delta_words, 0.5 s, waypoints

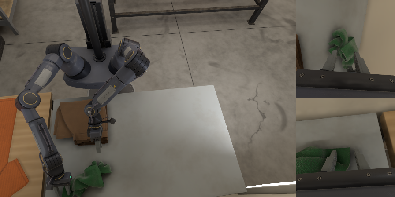R -399 1178 17, 7 79 -61, -99 0 -12, 42. L -212 1050 227, 8 71 -70, 8 -71 -70, 40. Base. Camera 1998, 4 89 45, 100 -4 0

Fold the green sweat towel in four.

R right 2 down 4 tipaway 0 close 11 B500500500
